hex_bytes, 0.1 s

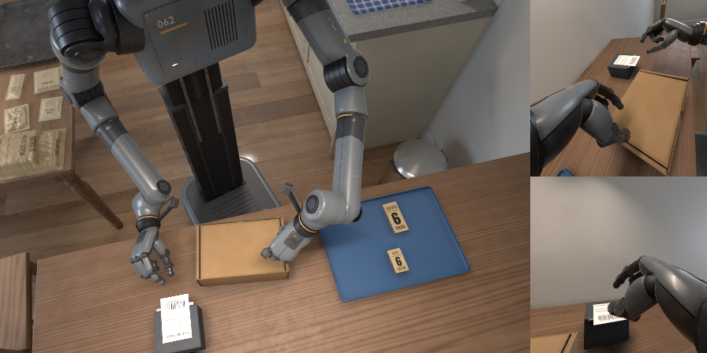R -294 1001 244, 49 48 -73, -37 -65 -67, 16, tips 16 24 124, 26 69 125, 6 44 75, -13 40 67. L -2 986 324, -22 94 27, 56 -11 82, 24, tips 17 -19 123, 26 -75 124, 6 -43 75, -13 -40 66. Base. Camera 1147, -2 88 47, 100 3 0

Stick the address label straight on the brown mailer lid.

800800800800800800D2F800800800800800800800800800800800800800800800800800800C0F800800800800800800800800800800800800800800800
